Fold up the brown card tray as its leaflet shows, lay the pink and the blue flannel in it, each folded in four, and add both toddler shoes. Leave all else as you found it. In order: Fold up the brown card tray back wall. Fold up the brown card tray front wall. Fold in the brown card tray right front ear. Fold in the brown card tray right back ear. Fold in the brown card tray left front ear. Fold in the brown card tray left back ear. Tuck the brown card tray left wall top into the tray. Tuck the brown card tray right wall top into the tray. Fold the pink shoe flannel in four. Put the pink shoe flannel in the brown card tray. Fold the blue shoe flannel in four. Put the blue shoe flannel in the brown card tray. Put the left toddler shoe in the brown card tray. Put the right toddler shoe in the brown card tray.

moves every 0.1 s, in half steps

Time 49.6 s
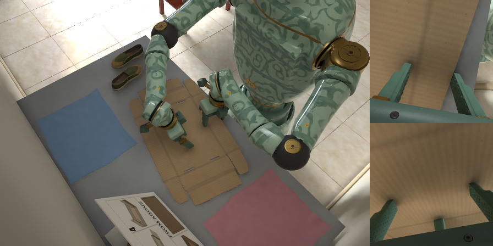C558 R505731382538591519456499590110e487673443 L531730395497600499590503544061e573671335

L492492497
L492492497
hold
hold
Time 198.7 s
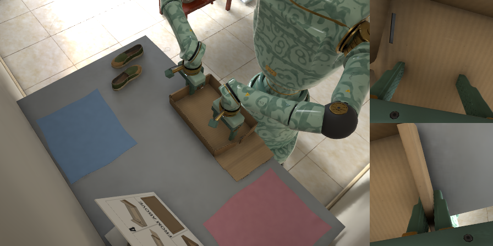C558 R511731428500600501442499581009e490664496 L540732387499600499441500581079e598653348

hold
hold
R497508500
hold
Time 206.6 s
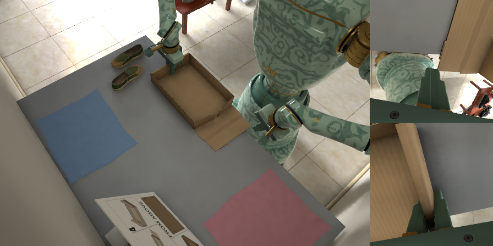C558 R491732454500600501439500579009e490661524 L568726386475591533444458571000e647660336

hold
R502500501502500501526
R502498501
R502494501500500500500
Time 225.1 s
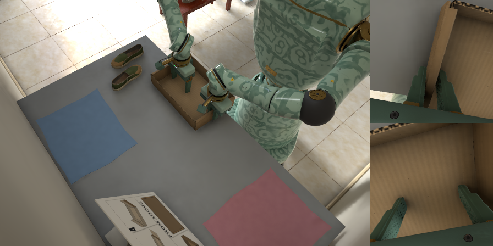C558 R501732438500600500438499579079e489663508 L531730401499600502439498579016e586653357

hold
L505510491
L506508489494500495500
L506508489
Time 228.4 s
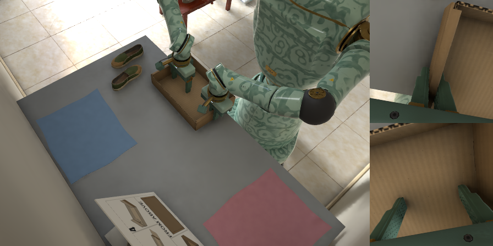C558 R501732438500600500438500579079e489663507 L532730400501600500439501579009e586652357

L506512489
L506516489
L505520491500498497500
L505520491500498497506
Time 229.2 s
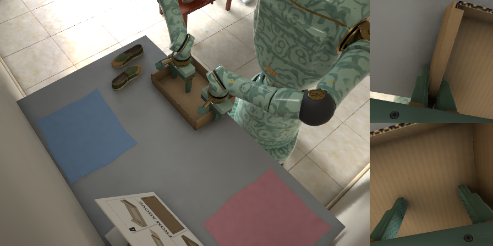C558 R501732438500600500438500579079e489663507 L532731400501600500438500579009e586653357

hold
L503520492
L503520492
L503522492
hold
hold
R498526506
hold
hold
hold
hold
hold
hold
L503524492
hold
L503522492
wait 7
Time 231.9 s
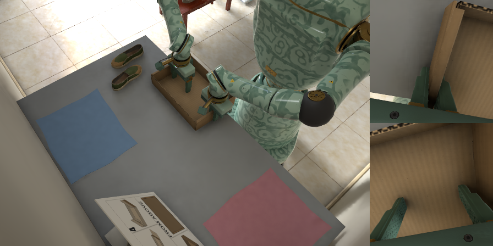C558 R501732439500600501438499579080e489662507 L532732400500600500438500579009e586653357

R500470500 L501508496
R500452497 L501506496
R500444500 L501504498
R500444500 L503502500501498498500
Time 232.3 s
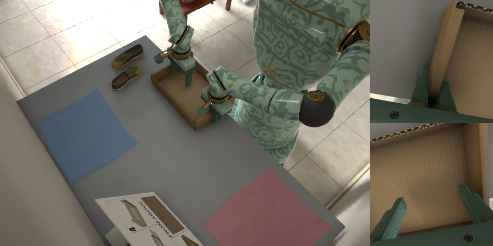C558 R501722438501600501438500579080e488658508 L532732399501600500439500579009e586653357

R500444500
R500448500
R502470501
R502490501
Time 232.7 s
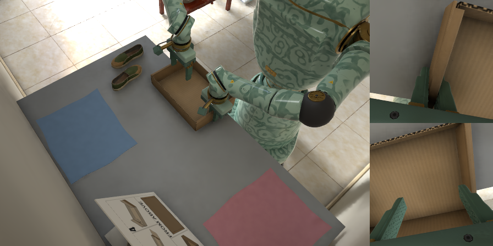C558 R501713438501600501438500579080e488652509 L532732399500600500438500579009e587653356

hold
hold
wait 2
R500498500500506500500 L497502498
R500492500500514500500 L494502495
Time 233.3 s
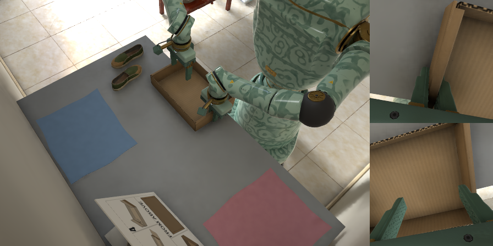C558 R501713438501600501441500581080e488652509 L531731399501600501438500579009e587653357

R500486503500522500500 L490502493
R501484506501528498500 L487502490
R501482506500530500500 L484502488
R499482504502532501500 L484502488
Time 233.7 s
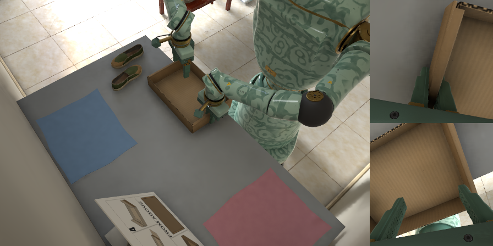C558 R501709439501600501458499591080e488651510 L528731397501600501438500578009e586654357

R499482504502530501500 L486502489
R500482503500530500500 L486502489
R500482503500530500500 L486502489
R499482504500532500500 L484502488
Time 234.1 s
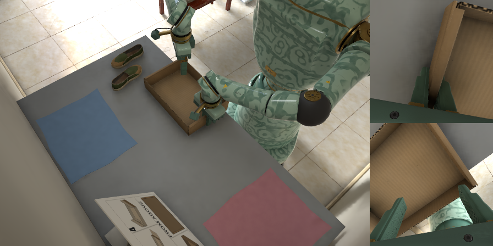C558 R501705440501600501480499598080e488650510 L525731394501600501438500579009e585655358

R501482506500532500500 L484502488
R501482506500530500500 L484502488
R500482503500530500500 L486502489
R500482503503530500500 L486502489
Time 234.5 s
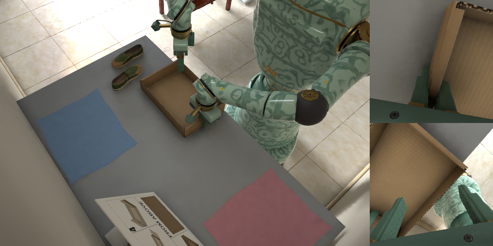C558 R501702441501600501503499600080e488649511 L522731392500600501438500579009e584656359

R500486503503524500500 L489502491
R500490503500516500500 L492502494
R500494503500510500500 L495502496
R502498501500504500500
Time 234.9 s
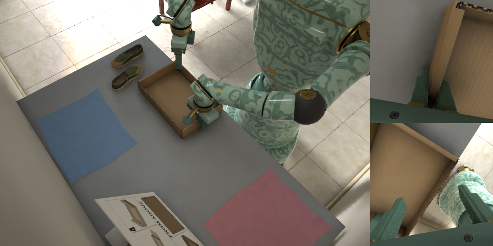C558 R501700441501600502514498599080e488648512 L520731391501600501438500578009e583656360

R500500500
hold
L503502500501500498526
L502502497
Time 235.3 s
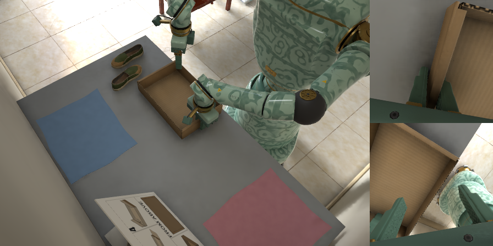C558 R501700441501600502514498599080e488648512 L520731390500600500438500579029e583656360

L501502496
L500496497
L501486498
L500464500
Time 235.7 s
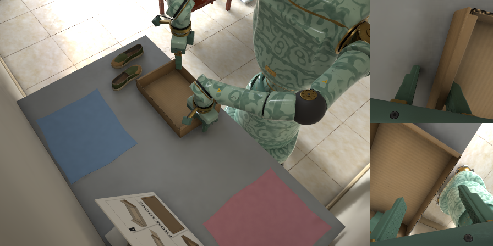C558 R501700441501600502514498599080e488648512 L520730390501600501438500578035e583656360

L502444501
L500432500
L500432500
L502456501
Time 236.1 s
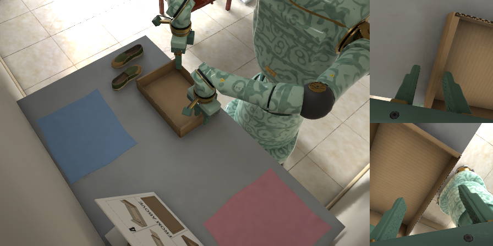C558 R501700441501600502514498599080e488648512 L520716390501600501438500578035e584648359

L502484501
hold
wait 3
L502498501
L503496502
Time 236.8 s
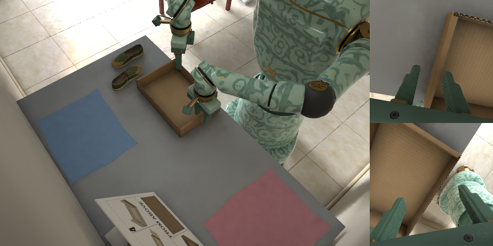C558 R501700441501600502514498599080e488648512 L520716390501600501438500578035e584647359

hold
hold
hold
L506500489500508500540
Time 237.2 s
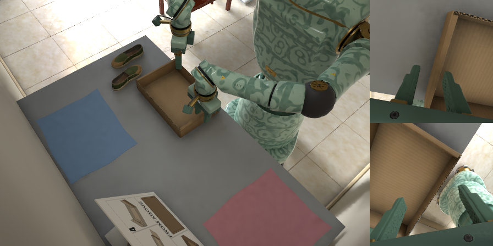C558 R501700441501600502514498599080e488648512 L520715390501600501438500579035e585646359

L511498479500516500540
L517496465500524500540
L521494456500530500537
L525494451500534500500
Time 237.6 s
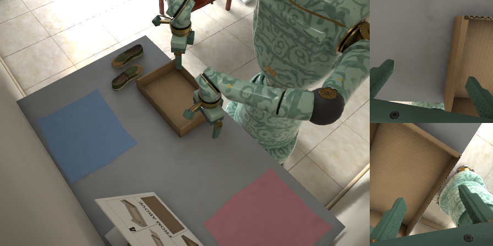C558 R501700441501600502514498599080e488648512 L524715382501600501455500589110e589648355

L525496451500536500500
L523496450500536500500
L525496451500534500500
L525496451500534500500
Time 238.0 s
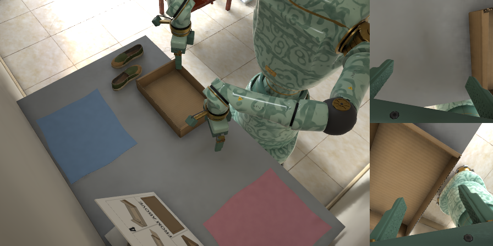C558 R501700441501600502514498599080e488648512 L529714371501600501480499598110e596650349

L524498453500534500500
L525504451500534500500
L525506451500534500500
L525508448500534500500
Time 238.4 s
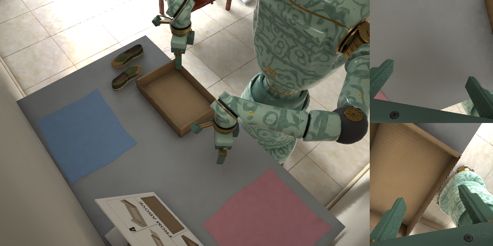C558 R501700441501600502514498599080e488648512 L533715361502600501505499600110e603653345

L523508450499534502500
L526508450499536502500
L527508452500536500500
L525508451500534500500
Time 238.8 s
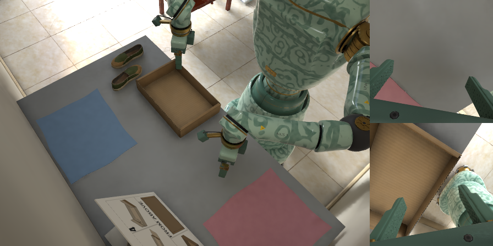C558 R501700441501600502514498599080e488648512 L538717350501600501531499595110e610656342

L523508450500534500500
L523508450500534500500
L525508451500534500500
L526508450500534500500
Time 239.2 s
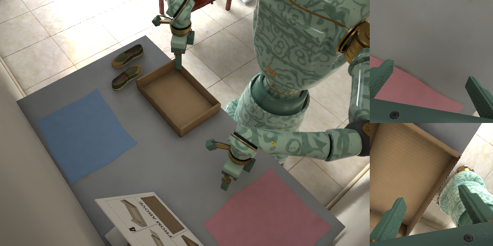C558 R501700441501600502514498599080e488648512 L543719339501600501554498584110e615660340

L525508451499534502500
L525508451499534502500
L525510451500534500500
L525524451500530500500
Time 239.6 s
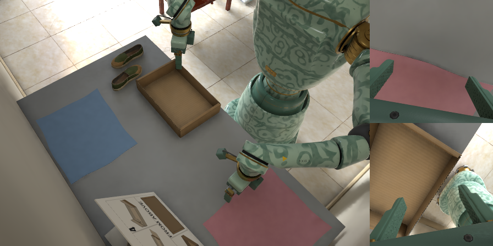C558 R501700441501600502514498599080e488648512 L548721328501600501573498568110e620662339

L523538454500524500500
L518542463498514499500
L514536475497506500500
L507522488
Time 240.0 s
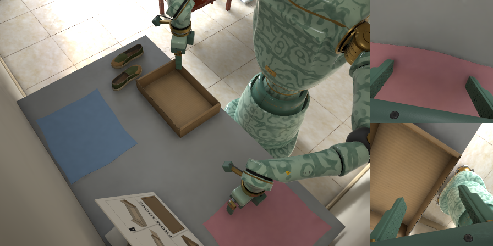C558 R501700441501600502514498599080e488648512 L552730321502600501580498561110e621667339

hold
hold
L502498501500500500500
hold
L499506502499500502500
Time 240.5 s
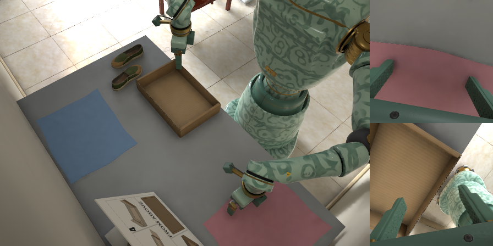C558 R501700441501600502514498599080e488648512 L552730321501600501580499561110e622668339

L496512502498500503500
L499512502
L502508501
L502506501
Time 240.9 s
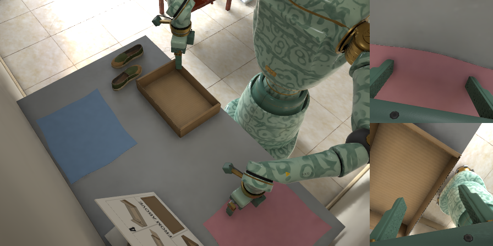C558 R501700441501600502514498599080e488648512 L551732321500600500580500561110e622669339

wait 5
L502504501
hold
hold
hold
hold
L499506502
L495506506
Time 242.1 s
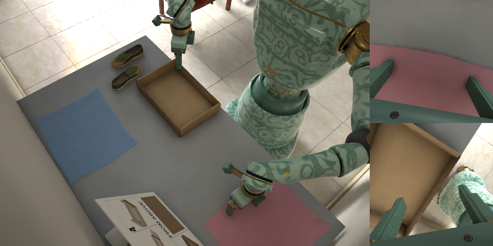C558 R501700441501600502514498599080e488648512 L551732321500600500580500561110e622669339

L493504512
L489504517
L485506519
L484506521
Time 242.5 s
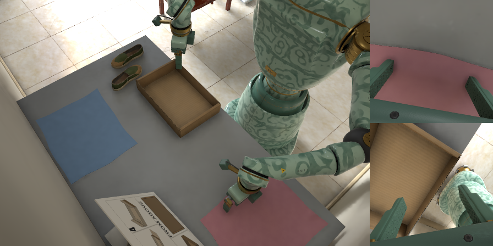C558 R501700441501600502514498599080e488648512 L549732325500600500580500561110e620669340

L486506522
L487504520
L486506522
L484506521
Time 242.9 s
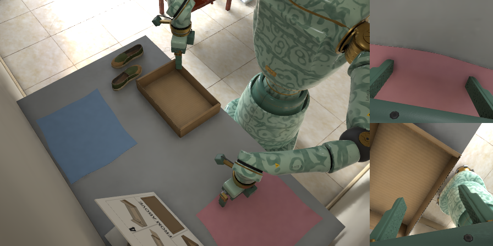C558 R501700441501600502514498599080e488648512 L546732329500600500580500561110e618669340

L484506521
L487504520
L487506520
L487506520
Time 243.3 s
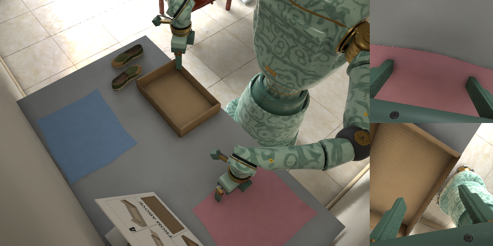C558 R501700441501600502514498599080e488648512 L543732333500600500580500561110e615669341

L486506522
L486504522
L486506522
L487506520
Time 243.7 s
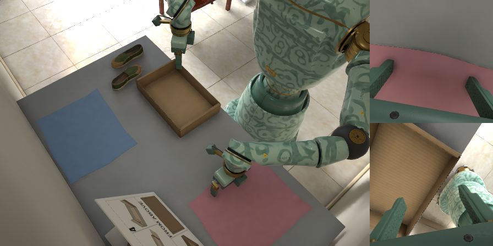C558 R501700441501600502514498599080e488648512 L540732337500600500580500561110e613670342

L488506519
L489506514
L493506510
L498506506
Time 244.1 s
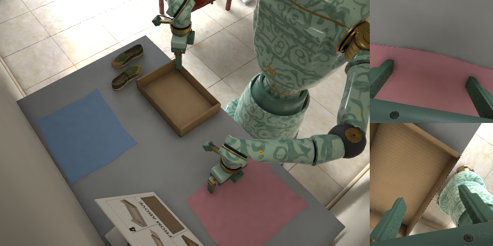C558 R501700441501600502514498599080e488648512 L538732339500600500580500561110e611670343

hold
hold
L500506503
L497504508
L492506514
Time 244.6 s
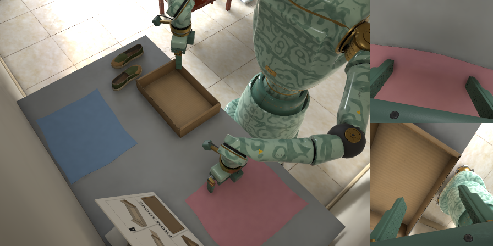C558 R501700441501600502514498599080e488648512 L537732340500600500580500561110e610670343

L486506522
L482504527
L479506527
L478506529
